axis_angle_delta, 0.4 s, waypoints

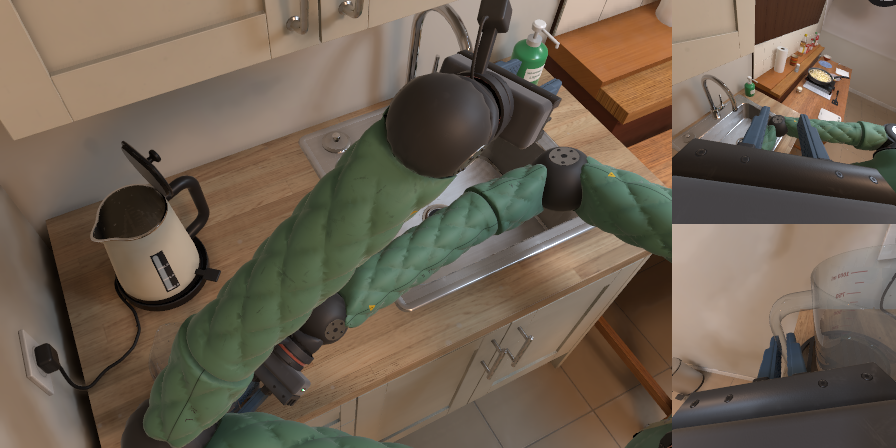R 478 602 1006, -29 90 -34, 95 32 5, 9. L 513 162 1487, 36 -85 -37, -92 -39 0, 40. Camera 155 572 1930, 52 -24 -82, -44 -90 -1

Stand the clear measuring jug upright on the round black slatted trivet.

right position: 0.0 0.0 -0.5; rotation: 0.39 -0.91 -0.13 0.3; gripper: 0.0
left position: 0.0 0.0 0.0
